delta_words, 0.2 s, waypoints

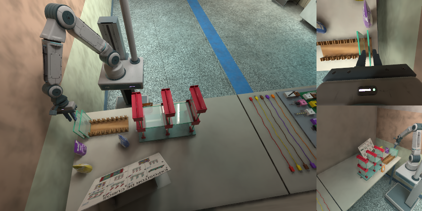R -539 788 393, 4 96 -26, -99 0 -15, 20. Base. Camera 1825, -1 85 53, 100 1 0

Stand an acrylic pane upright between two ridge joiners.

R down 11 tipaway 0 B500500500
